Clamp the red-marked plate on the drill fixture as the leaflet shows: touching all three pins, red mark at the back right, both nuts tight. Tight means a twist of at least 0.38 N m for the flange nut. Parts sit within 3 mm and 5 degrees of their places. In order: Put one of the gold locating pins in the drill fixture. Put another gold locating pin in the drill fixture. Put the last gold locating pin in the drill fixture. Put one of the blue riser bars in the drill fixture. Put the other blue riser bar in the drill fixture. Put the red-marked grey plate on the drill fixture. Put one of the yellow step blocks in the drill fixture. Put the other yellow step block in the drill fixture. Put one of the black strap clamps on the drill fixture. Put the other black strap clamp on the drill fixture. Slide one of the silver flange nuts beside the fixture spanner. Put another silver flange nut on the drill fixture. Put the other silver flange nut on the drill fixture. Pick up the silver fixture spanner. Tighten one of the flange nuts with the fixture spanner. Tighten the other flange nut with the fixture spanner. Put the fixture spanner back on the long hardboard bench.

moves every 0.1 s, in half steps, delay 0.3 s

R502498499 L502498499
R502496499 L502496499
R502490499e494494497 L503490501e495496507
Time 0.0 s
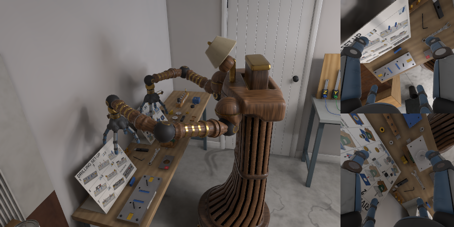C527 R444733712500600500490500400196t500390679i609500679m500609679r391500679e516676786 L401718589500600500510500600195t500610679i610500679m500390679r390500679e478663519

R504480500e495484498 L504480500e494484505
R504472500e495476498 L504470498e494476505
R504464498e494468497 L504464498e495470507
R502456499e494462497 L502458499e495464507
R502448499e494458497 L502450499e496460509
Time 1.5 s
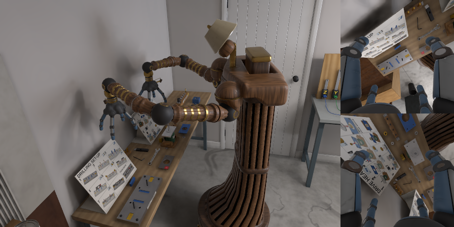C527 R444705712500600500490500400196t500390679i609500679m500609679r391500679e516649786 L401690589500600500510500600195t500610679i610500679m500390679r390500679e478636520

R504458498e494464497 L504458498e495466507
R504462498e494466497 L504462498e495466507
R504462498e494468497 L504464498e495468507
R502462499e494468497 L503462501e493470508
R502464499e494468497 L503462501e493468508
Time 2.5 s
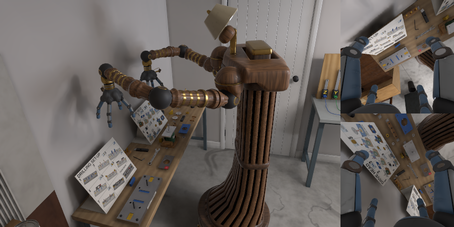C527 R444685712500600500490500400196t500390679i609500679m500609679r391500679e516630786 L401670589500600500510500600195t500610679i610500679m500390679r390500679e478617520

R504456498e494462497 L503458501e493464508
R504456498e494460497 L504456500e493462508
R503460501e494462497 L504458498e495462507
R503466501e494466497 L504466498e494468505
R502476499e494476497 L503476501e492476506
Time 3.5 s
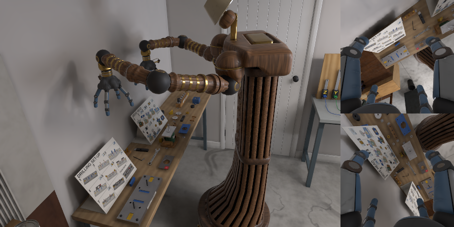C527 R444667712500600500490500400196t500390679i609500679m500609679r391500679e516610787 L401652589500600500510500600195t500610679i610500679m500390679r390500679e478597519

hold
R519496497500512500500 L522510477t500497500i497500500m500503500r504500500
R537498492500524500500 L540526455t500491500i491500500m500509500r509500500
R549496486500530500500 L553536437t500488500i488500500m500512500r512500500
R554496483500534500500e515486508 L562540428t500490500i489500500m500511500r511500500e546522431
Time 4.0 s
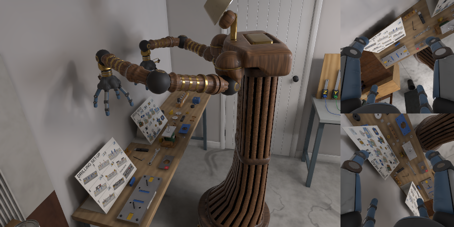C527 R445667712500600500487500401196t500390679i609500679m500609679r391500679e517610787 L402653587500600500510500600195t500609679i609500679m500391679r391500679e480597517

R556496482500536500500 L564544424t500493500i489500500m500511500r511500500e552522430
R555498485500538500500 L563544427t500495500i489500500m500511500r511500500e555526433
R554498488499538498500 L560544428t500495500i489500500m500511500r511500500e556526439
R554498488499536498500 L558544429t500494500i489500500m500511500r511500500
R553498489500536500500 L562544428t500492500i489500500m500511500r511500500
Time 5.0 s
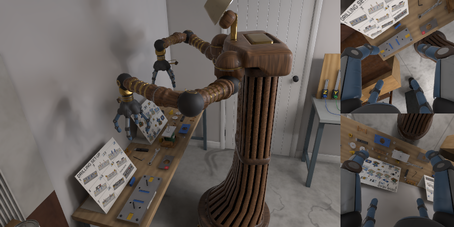C527 R473667705500600501429500430196t500390679i609500679m500609679r391500679e528602792 L433677550500600500510500600140t500584679i576500679m500424679r424500679e511610483

R501498502 L561544430t500491500i488500500m500512500r512500500e576530465
L561544430t500489500i488500500m500512500r512500500e579526470
L563544429t500488500i487500500m500513500r513500500e581526474
L563544429t500488500i487500500m500513500r513500500e583526477
L563542429t500487500i487500500m500513500r513500500e579526484
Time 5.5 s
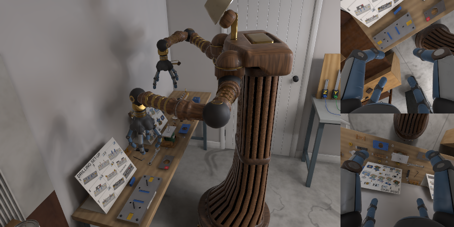C527 R476667704500600500423500436196t500390679i609500679m500609679r391500679e530600793 L452691528500600500510500600105t500568679i557500679m500443679r444500679e539618469

L563544429t500487500i487500500m500513500r513500500e585528485
L561542430t500487500i487500500m500513500r513500500e583520491
L561544430t500487500i487500500m500513500r513500500e580520494
L561542430t500487499i487500499m500513499r513500499e580524497
L560540433t500487499i487500499m500513499r513500499e572514501
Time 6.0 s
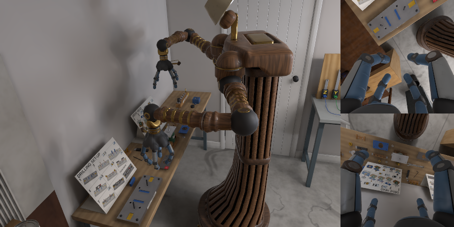C527 R476667704500600500423500436196t500390679i609500679m500609679r391500679e531600793 L469704507500600500510500600065t500547679i537500679m500462679r463500679e564626465

L549534450t500487499i494500499m500506499r506500499e551478503
L531520468t500489500i495500500m500505500r505500500e518416504
L523514475t500492501i499500500m500501500r501500500e499392507
L523512475t500497498i490500496m500510496r510500496e498410510
L526514473t500499500i498500500m500502500r501500500e499430512
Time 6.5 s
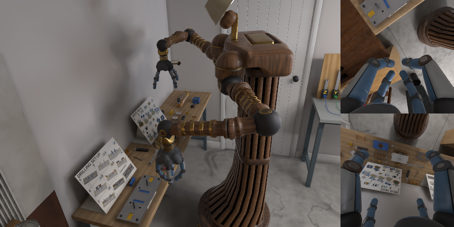C527 R476667703500600500423501436196t500390679i609500679m500609679r391500679e530600793 L482714492500600501510499600033t500529678i523500679m500477679r477500679e581627465

L539524457t500498499i498500499m500502499r502500499e499422516
L554536438501500502500t500490497i491500495m500509495r509500495e499418521
L563542429t500498501i502500501m500498501r498500501e501434520
L564542428t500499499i497500499m500503499r503500499e501456515
L563542429t500504503i507500504m500493504r493500504e500472509
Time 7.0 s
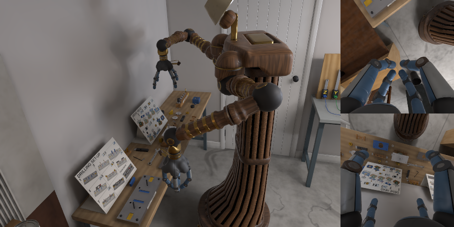C527 R476667704500600500423501436196t500390679i609500679m500609679r391500679e530600793 L490721482500600500510500600022t500523678i518500678m500481678r481500678e581602468

L561542430t500501501m500496502e500486504
L561542430e501496502
R504500503 L562542432e502504499
L556538439e501508497
L548532448e498510496
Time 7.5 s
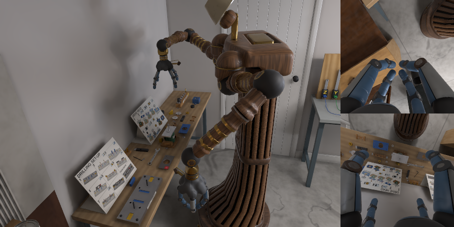C527 R476667704500600500423500436196t500390679i609500679m500609679r391500679e530600793 L507733462500600501510499600021t500521679i520500679m500480678r480500679e582591472

L529518469e496506497
hold
hold
L502496504
hold
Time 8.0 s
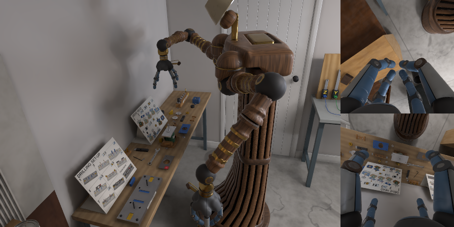C527 R476667703500600500423501436196t500390679i609500679m500609679r391500679e530600793 L518742448499600501510499600021t500521679i521500679m500480679r479500679e583593471

R505498502
R506498503 L505496502
hold
R504498503 L504496503
hold
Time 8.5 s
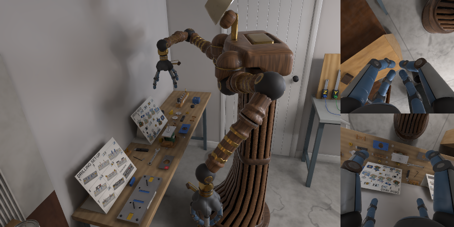C527 R477667704500600500423501436196t500390679i609500679m500609679r391500679e531600793 L519742448500600500510500600021t500521679i521500679m500480679r479500679e583592472

hold
B500500499
B500498494
B501496485
B502494475
B502492466
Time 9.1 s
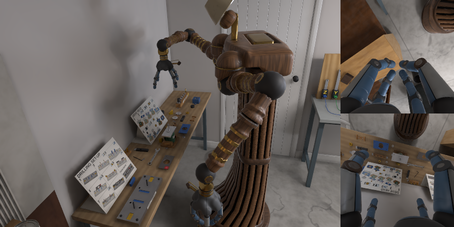C527 R477667704500600500423501437196t500390679i609500679m500609679r391500679e531600793 L518742449500600500510500600021t500521679i521500679m500480679r479500679e583592472

B503489458
B504487450
B504486443
B503484437
B503482432
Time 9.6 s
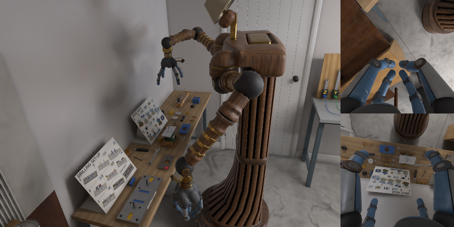C527 R487667726500600500414501449196t500390679i609500679m500609679r391500679e555600806 L491742468500600500524500597021t500521679i521500679m500480679r479500679e558592481

B504481427
B505481424
R504500503 B504481422
B504480421
B504480421
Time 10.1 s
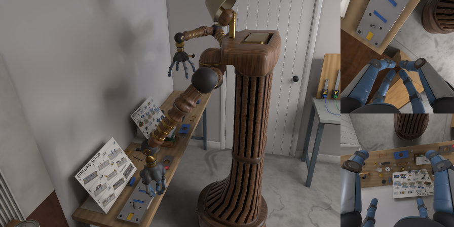C527 R516667762500600500404501473196t500390679i609500679m500609679r391500679e601600821 L450742512500600501549500587021t500521679i521500679m500480679r479500679e518592506

B504481423
B504481426
B504482430
B504484435
B504485440
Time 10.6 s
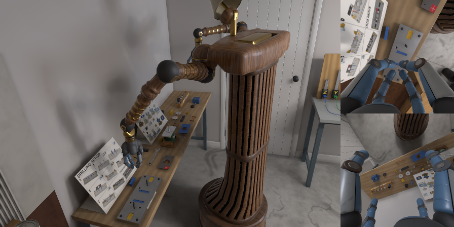C527 R552667789500600500400500500196t500390679i609500679m500609679r391500679e646600823 L421742565500600500571500570021t500521679i521500679m500480679r479500679e489592537

B504487447
B503489455
B502491463
B502493471
B501495481
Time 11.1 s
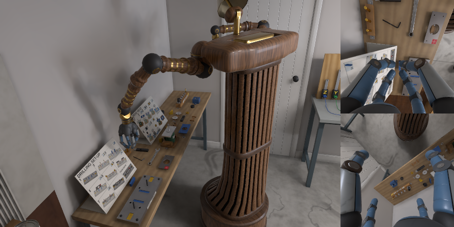C527 R588667803500600500403500524196t500390679i609500679m500609679r391500679e689600814 L409742616500600500585500552021t500521679i521500679m500480679r479500679e467592575

B500497491
hold
hold
hold
hold
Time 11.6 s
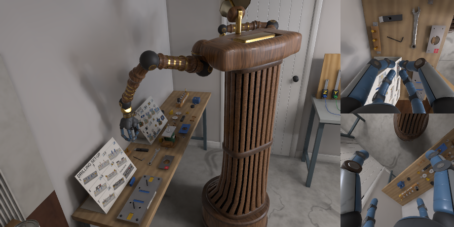C527 R602667806500600500405500531196t500390679i609500679m500609679r391500679e705600807 L408741634500600500589500545021t500521679i521500679m500480679r479500679e462592592

hold
hold
hold
hold
hold
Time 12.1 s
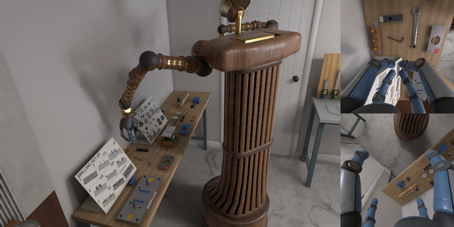C527 R601667806501600500405501531196t500390679i609500679m500609679r391500679e705600808 L408742634500600500589500545021t500521679i521500679m500480679r479500679e462592591

L488520520499500503500
L474542541
L461556556497502504500
L453564561497504506500e441558560
L443564554e445564560
L434558538498502505500
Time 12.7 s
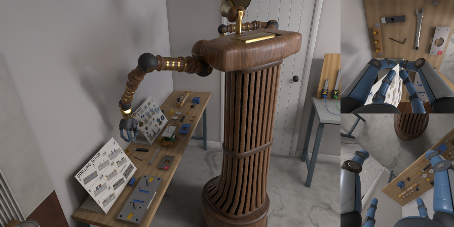C527 R601667805500600500405500531196t500390679i609500679m500609679r391500679e705600808 L405746638499600500589501545021t500521679i521500679m500480679r479500679e458597594

L432542513
L439524491
L464510487
L490500494
hold
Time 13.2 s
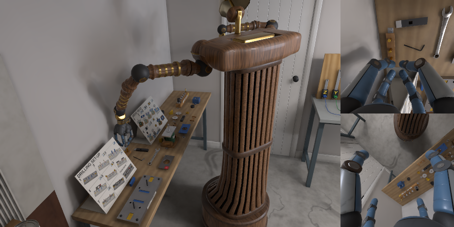C527 R601667806501600500405501531196t500390679i609500679m500609679r391500679e705600807 L385764649497600498590504543021t500521679i521500679m500480679r479500679e445618607

hold
hold
hold
hold
L502498499
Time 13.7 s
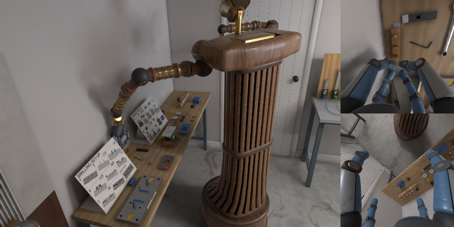C527 R601667806500600500405500531196t500390679i609500679m500609679r391500679e706600807 L382765648496600498590505543021t500521679i521500679m500480679r479500679e445619607

hold
hold
L499520498e496528502
L494544497e498558496
Re498500501 L492562493e498570501
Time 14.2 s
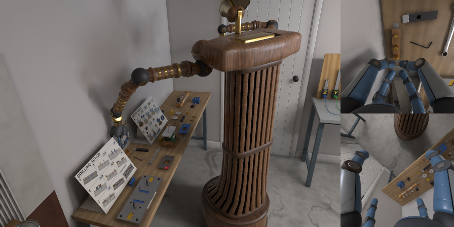C527 R601667806501600500405501531196t500390679i609500679m500609679r391500679e705600807 L382765648496600498590505543021t500521679i521500679m500480679r479500679e445619607

L492566493
L496556497
L499540498e502546504
L504530498e505544497
L504522500e507534496
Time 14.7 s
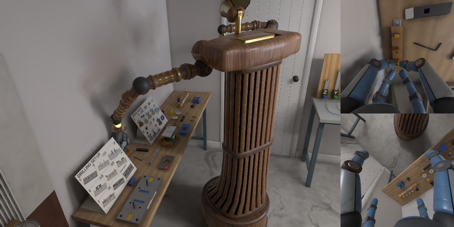C527 R601667806501600500405501531196t500390679i609500679m500609679r391500679e705600807 L380779647496600498590504543021t500521679i521500679m500480679r479500679e444633607

L504510498
hold
hold
L503498501
hold
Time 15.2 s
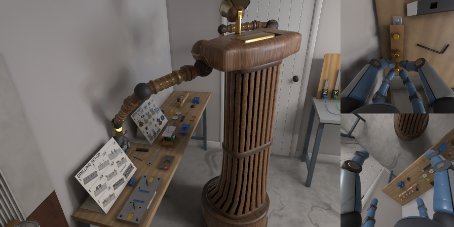C527 R601667806501600500405500531196t500390679i609500679m500609679r391500679e705599807 L380786647496600498590505543021t500521679i521500679m500480679r479500679e445643606

hold
Lt500495500i495500500m500504500r505500500
hold
Lt500495500i494500500m500505500r506500500
Lt500495500i494500500m500505500r506500500
Lt500495500i494500500m500505500r506500500
Lt500495500i496500499m500503500r501500499
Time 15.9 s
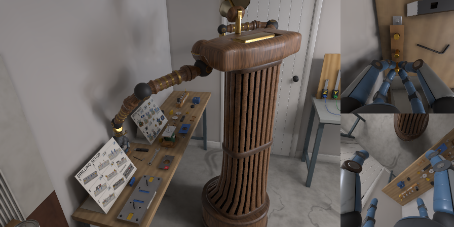C527 R601667806501600500405501531196t500390679i609500679m500609679r391500679e705599807 L380786647496600498590505543013t500516679i516500679m500483679r484500679e445642607

Lt500497498i494500496m500506497r507500496
Lt500492494i486500491m500514491r515500491
Lt500488491i479500486m500521486r522500486
Lt500487491
Lt500487492
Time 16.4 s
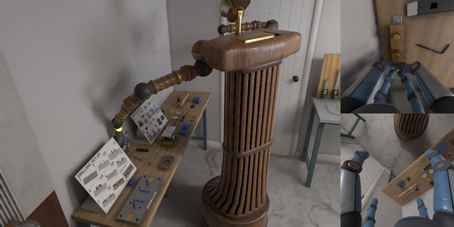C527 R601667806501600500405501531196t500390679i609500679m500609679r391500679e705599807 L380786647496600498590505543008t500513679i514500680m500485680r486500679e445642607

hold
hold
hold
L502486499
L502476499
L502466499
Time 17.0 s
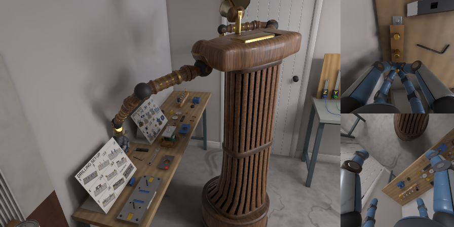C527 R601667806501600500405501531196t500390679i609500679m500609679r391500679e705599807 L380786647496600498590505543006t500512678i513500679m500487678r487501679e445642607

L504460500
L515458499
L524462499e505460488
L519476497
hold
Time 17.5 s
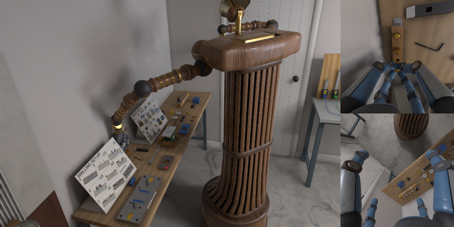C527 R601667806501600500405501531196t500390679i609500679m500609679r391500679e705599807 L381777647495600498590505543006t500512678i513500679m500487678r487501679e446635604

hold
hold
L503498501
L503496510 B500500502
L501496520500502500500 B500500506
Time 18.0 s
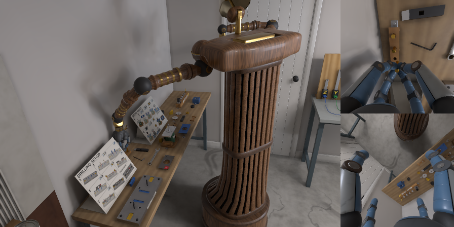C527 R601667806501600500405501531196t500390679i609500679m500609679r391500679e705600807 L383775647495600498590505543006t500512678i513500679m500487678r487501679e447632603

L500498531500504500500 B500500510
L499498541500506500500 B500500513
L499498550500508500500 B500500516
L498498557501508502500r520498488e478500541 B500500519
L498498562501508502500 B500500520
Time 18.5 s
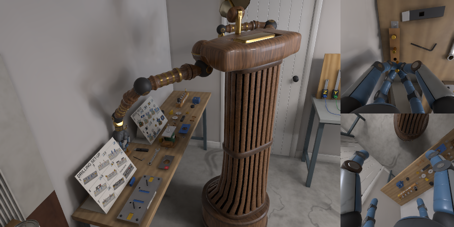C527 R598667806500600500404500529196t500390679i609500679m500609679r391500679e703600809 L383775648496600498590505543006t500512678i513500679m500487678r487501679e446633602

L499496564500508500500 B500500520
L501496563500508500500 B500500520
L498496557501508502500 B500500519
L497496551500506500500 B500500517
L500496543500506500500e481504537 B500500514
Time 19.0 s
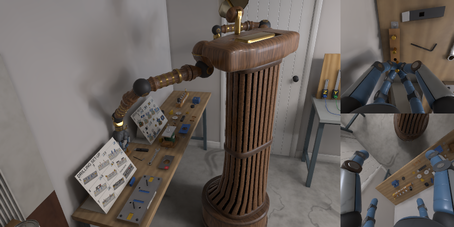C527 R588667805501600500402501522196t500390679i609500679m500609679r391500679e693599816 L383775648496600498590505543006t500512678i513500679m500487678r487500679e446634600

L501498533 B500500511
L501496520 B500500507
L502496508
L504496503500502500500
hold
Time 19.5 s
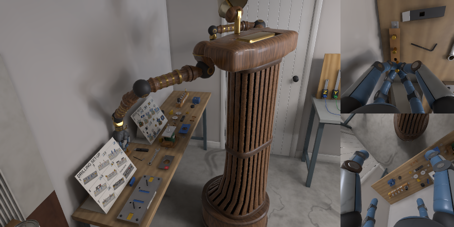C527 R580667803501600500401501516196t500390679i609500679m500609679r391500679e683599821 L383775648495600498590505543006t500512678i513500679m500487678r487500679e446634598

hold
hold
Le503514496
Le511532483
Le521548471
Le522558473
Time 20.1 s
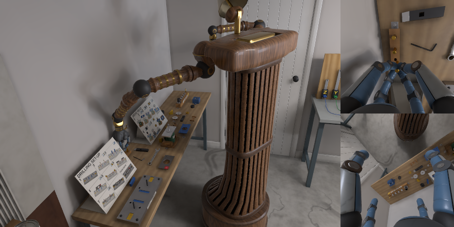C527 R580667803501600500401501516196t500390679i609500679m500609679r391500679e683599821 L383775648495600498590505542006t500512678i513500679m500487678r487500679e446636598

Le522560477
L503498501e527560477
Le527564482
Le527564486
Le527564491
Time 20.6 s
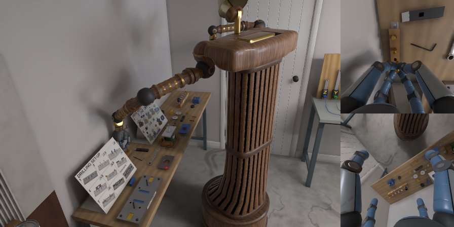C527 R580667803501600500401500516196t500390679i609500679m500609679r391500679e683599821 L383775648496600498590505542006t500512678i513500679m500487678r487500679e452647591

Le527564495
Le527564500
Le527564504
Le527564509
Le527564513
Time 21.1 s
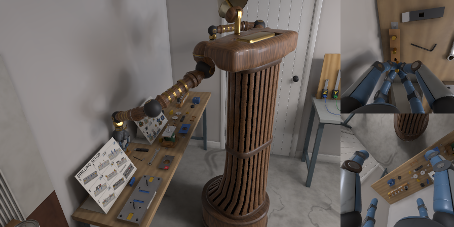C527 R580667803501600500401501516196t500390679i609500679m500609679r391500679e683599821 L383775648496600498590504543006t500512678i513500679m500487678r487500679e461668586

Le527562518
Le526560520
Le525560526
Le524558528
Le523554531
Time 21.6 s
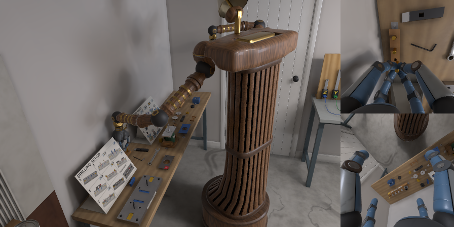C527 R580667803501600500401501516196t500390679i609500679m500609679r391500679e683599821 L383775648496600498590504542006t500512678i513500679m500487678r487500679e468682588

Le523552535
Le520550539
Le518548540
Le517544541
Le516542544
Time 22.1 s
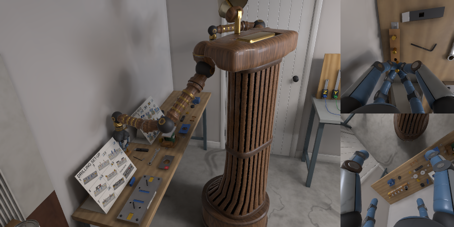C527 R580667803501600500401501516196t500390679i609500679m500609679r391500679e683599821 L383775648496600499590504542006t500512678i513500679m500487678r487500679e476698595

Le515538546
Le514534545
Le512532545
Le510530546
Le510526546
